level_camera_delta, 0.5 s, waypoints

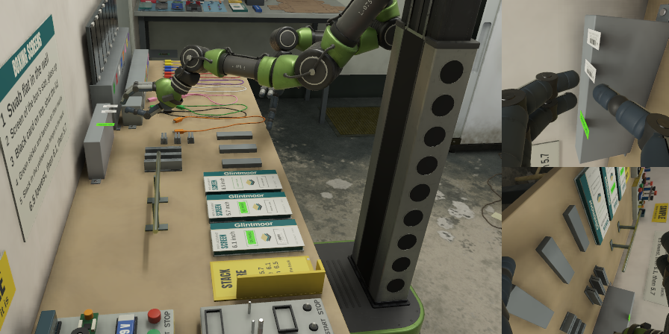R 75 552 1300, -23 47 -85, -13 -88 -45, 126, tips 0 -75 145, 12 75 146, -12 74 147. L -320 532 1250, -95 28 -12, 28 96 3, 13, tips 0 16 146, 12 -14 146, -12 -15 147. Base. Camera 1463, 2 50 87, 100 -5 0

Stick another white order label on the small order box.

R500500500t500499500i500500500m500500500 L467520499500498500501t500500500i500500500m500500500 B500500500
